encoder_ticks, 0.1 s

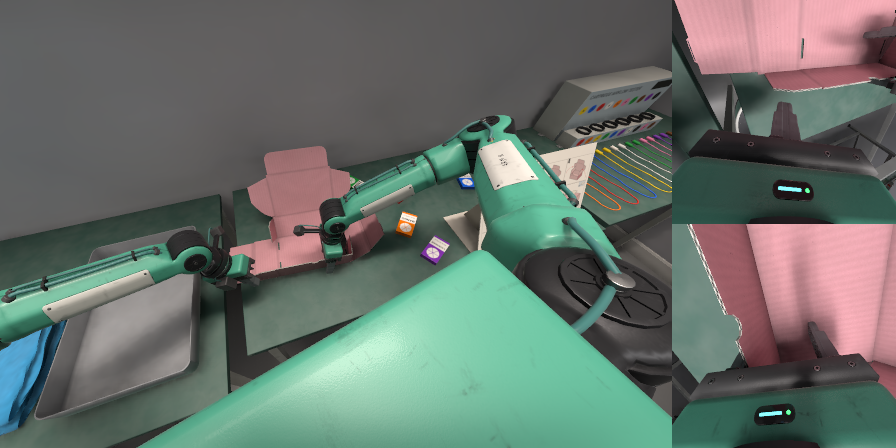R joints 79 47 -115 113 69 -57 -1, 466 -194 16, 2 12 -99, 96 -28 -1, 69. L joints 75 33 -102 109 81 -55 49, 469 28 75, -8 -37 -93, -43 -83 37, 0. Torso joints 678. Base. Head -29 52. Camera 116 -34 683, 55 -30 -78, -48 -88 0
2943,2581,742,3335,2833,1405,2036,69,2903,2424,889,3289,2971,1417,2608,0,678,0,0,2048,1722,2635

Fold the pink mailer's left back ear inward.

2931,2575,741,3309,2859,1420,2008,70,2888,2385,897,3199,3006,1420,2547,0,678,0,0,2048,1722,2635
